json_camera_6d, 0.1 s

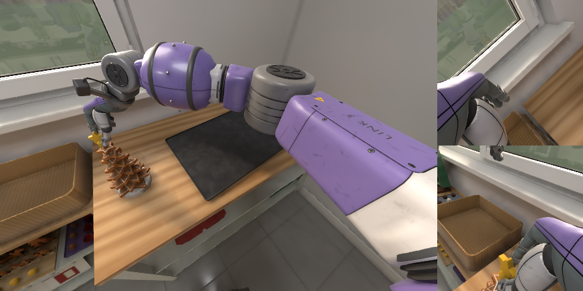R -319 -14 399, -22 88 41, -85 -38 35, 6, tips 16 32 124, 16 61 125, 7 45 65, -10 42 58. L -491 -63 282, 1 68 73, 29 70 -65, 96, tips 15 12 123, 21 -106 124, 4 -106 125, -13 -107 122. Base. Camera 508, 0 -68 -73
{"right": {"position": [-0.319, -0.014, 0.399], "rotation": [-0.469, 0.276, -0.839, -0.855, -0.381, 0.353], "gripper": 0.006, "thumb": [0.016, 0.032, 0.124], "index": [0.016, 0.061, 0.125], "middle": [0.007, 0.045, 0.065], "ring": [-0.010, 0.042, 0.058]}, "left": {"position": [-0.491, -0.063, 0.282], "rotation": [0.956, -0.218, 0.197, 0.294, 0.697, -0.654], "gripper": 0.096, "thumb": [0.015, 0.012, 0.123], "index": [0.021, -0.106, 0.124], "middle": [0.004, -0.106, 0.125], "ring": [-0.013, -0.107, 0.122]}, "base": [0.000, 0.000, 0.000]}

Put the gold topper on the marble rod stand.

{"right": {"position": [-0.319, -0.013, 0.400], "rotation": [-0.469, 0.277, -0.839, -0.855, -0.381, 0.352], "gripper": 0.000, "thumb": [0.016, 0.038, 0.123], "index": [0.017, 0.056, 0.124], "middle": [0.007, 0.045, 0.065], "ring": [-0.010, 0.042, 0.058]}, "left": {"position": [-0.491, -0.063, 0.282], "rotation": [0.956, -0.218, 0.197, 0.294, 0.697, -0.654], "gripper": 0.096, "thumb": [0.015, 0.012, 0.123], "index": [0.021, -0.106, 0.124], "middle": [0.004, -0.106, 0.125], "ring": [-0.013, -0.107, 0.122]}, "base": [0.000, 0.000, 0.000]}
